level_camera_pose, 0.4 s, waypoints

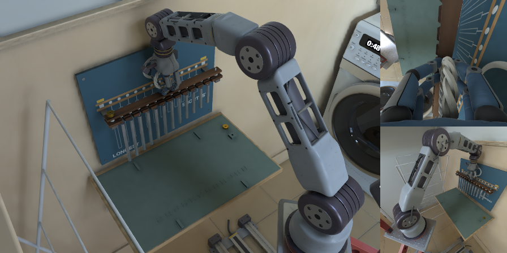R -89 812 991, 0 100 4, -68 -3 73, 0, tips 18 -7 147, 18 9 147, -18 7 147, -18 -10 146. Base. Camera 1165, -1 71 70, 100 1 0
R478703498500600504432497573000t500500500i500500500m500500500r500500500 B500500500

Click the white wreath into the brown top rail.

R478708498500600504432497573031t500481500i500512500m500513500r500487500 B500500501
